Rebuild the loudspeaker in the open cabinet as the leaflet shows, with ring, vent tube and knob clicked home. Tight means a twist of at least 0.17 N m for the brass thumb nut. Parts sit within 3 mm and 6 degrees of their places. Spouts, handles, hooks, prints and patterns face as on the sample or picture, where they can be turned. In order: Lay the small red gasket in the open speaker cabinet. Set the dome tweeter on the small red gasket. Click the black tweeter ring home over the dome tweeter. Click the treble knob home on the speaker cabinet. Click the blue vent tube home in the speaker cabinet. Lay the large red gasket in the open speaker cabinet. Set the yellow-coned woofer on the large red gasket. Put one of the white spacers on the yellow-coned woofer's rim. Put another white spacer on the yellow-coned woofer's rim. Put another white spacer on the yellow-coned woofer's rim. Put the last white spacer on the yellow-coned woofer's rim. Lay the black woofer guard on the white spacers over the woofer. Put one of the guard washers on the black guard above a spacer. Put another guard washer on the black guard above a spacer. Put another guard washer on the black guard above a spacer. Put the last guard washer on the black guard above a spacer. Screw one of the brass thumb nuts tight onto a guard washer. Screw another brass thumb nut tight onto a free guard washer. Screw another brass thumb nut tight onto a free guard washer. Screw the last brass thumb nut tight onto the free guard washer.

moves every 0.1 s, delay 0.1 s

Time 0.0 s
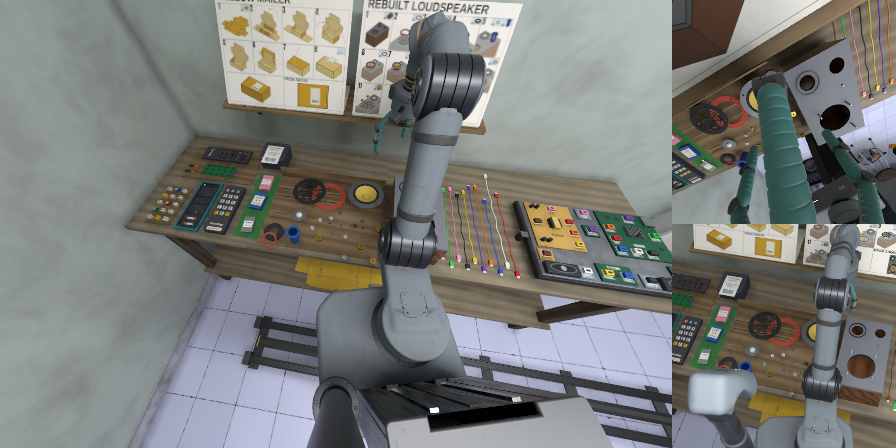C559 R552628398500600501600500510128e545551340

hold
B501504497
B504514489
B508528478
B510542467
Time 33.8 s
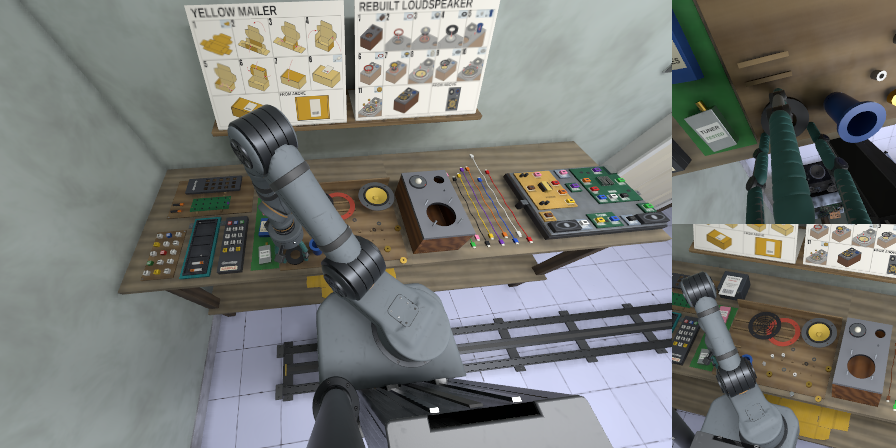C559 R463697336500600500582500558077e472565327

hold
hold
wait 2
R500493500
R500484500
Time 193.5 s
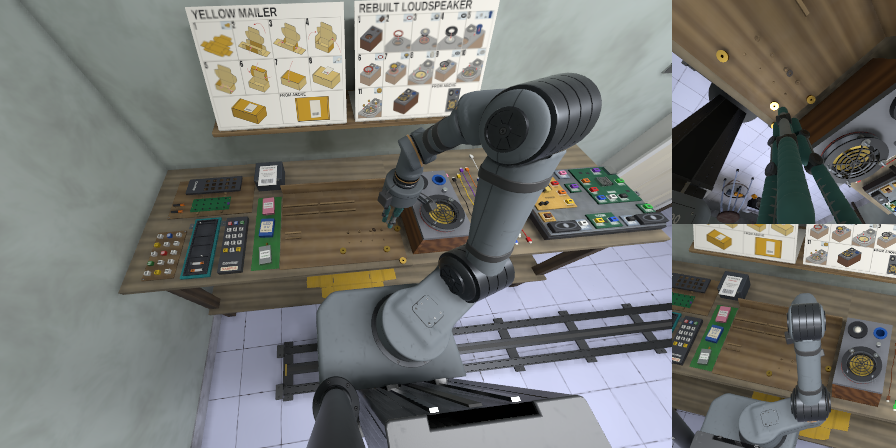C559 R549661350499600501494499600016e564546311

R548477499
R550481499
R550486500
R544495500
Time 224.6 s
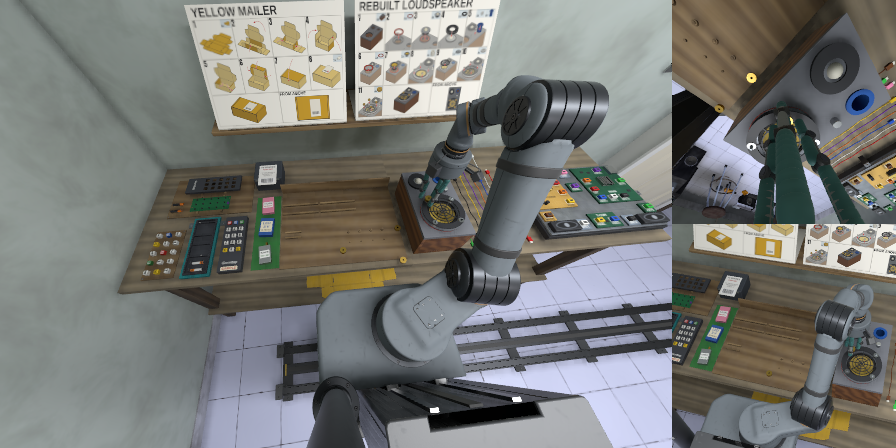C559 R583658372500600500474500597035e578552323

R499500501500453500481
R500500500500491500500
R501500500500532500500
R500500500500552500500
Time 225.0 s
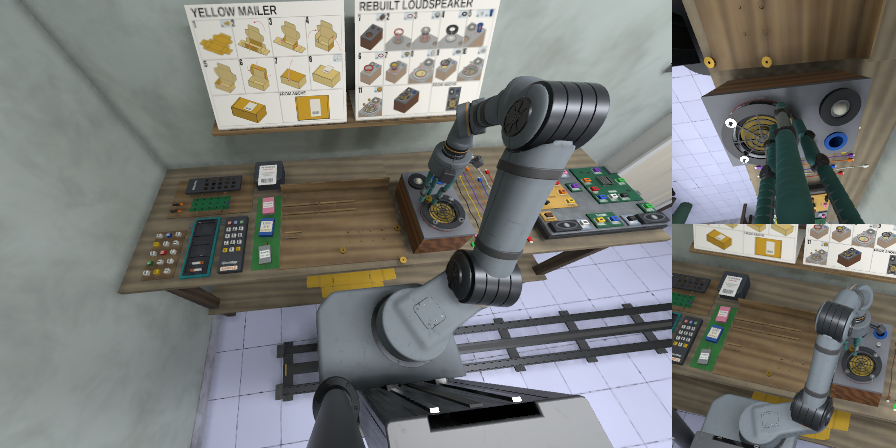C559 R583658372500600500442500582027e578552323

R499500501500556500500e501501500
R500500501500556500500
R500500501500556500500
R500500501500556500490
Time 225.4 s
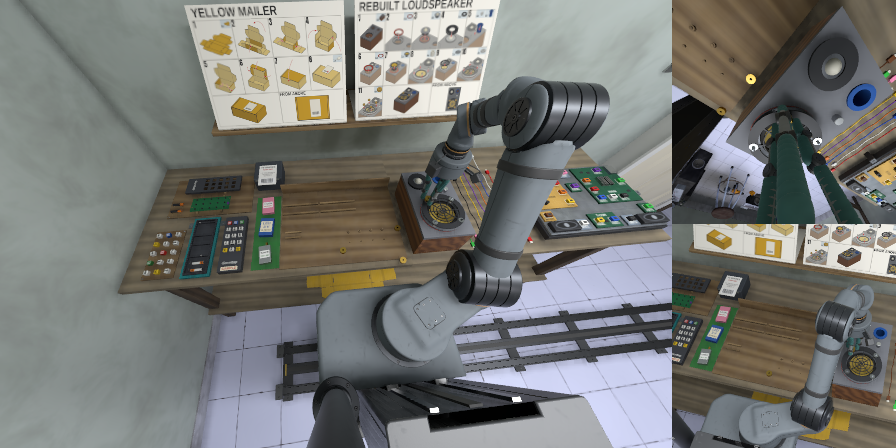C559 R583658372500600500521500598023e578553324

R500500501500555499500
R500500501500555499500
R500500501500556499500
R500500501500555499500
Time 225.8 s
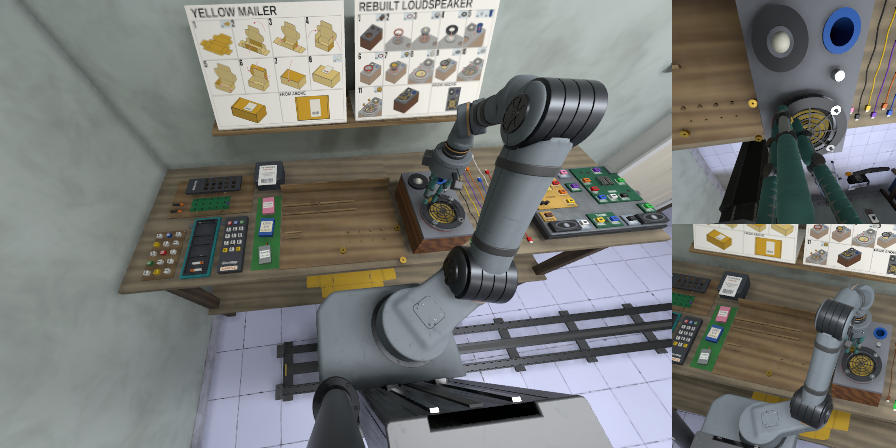C559 R583658372500600500580500560022e578552324

R500500501500555499500
R500500500500555499500
R500500500500555499500
R499500500500555499500e499500500
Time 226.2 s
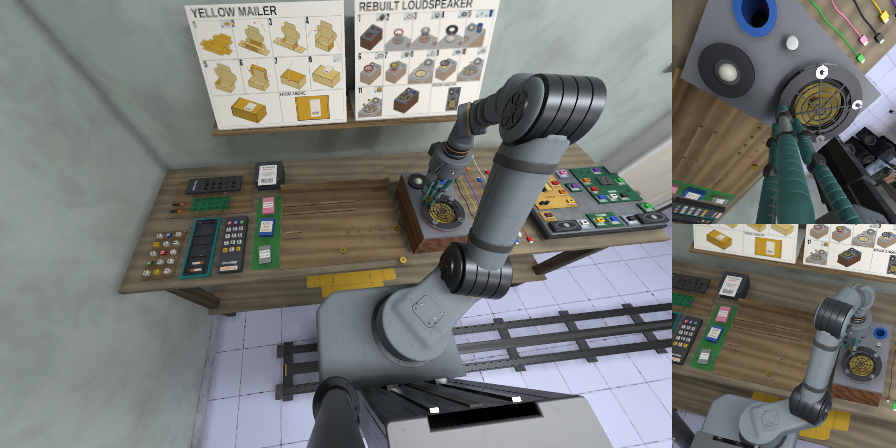C559 R583658372499600500596501472022e577551325

R499500500500556499500
R499500500500555499500
R499500500500555499500
R499500500500555499500
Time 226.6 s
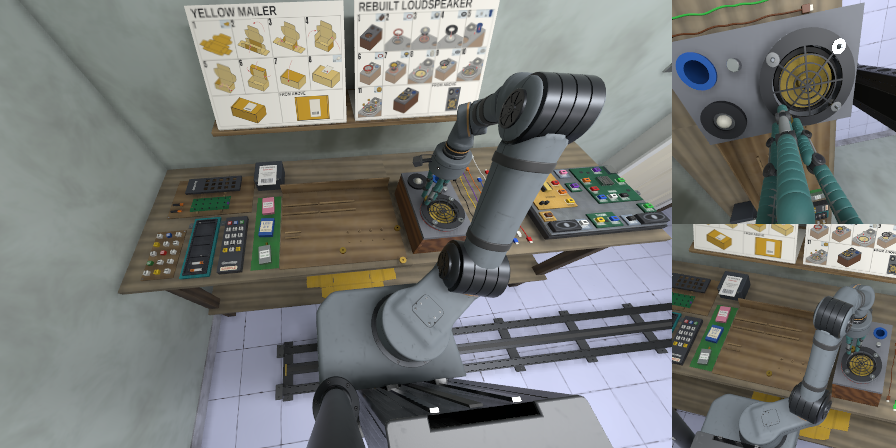C559 R583658372500600500553500415022e576551325

R499500500500555499500
R499500500500556499500
R499500500500555499500
R499500501500555500500
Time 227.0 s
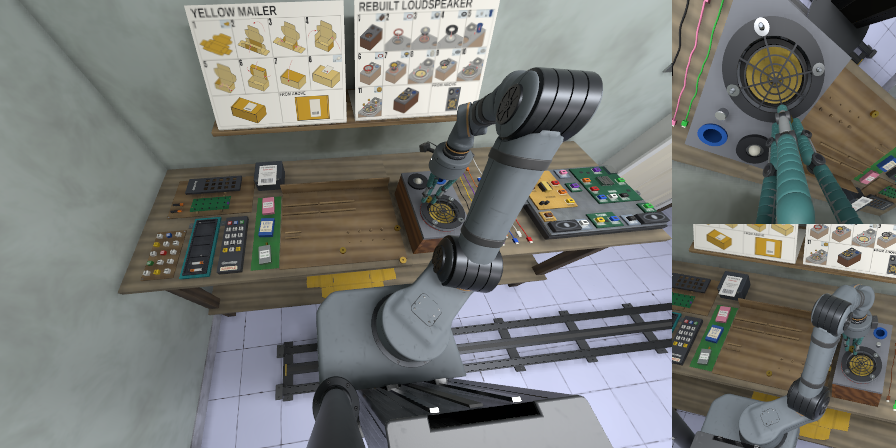C559 R583659372500600500463500407022e574550326

R499500501500555500500
R499500501500555499500e498499501
R499500501500555499500
R499500501500555500500
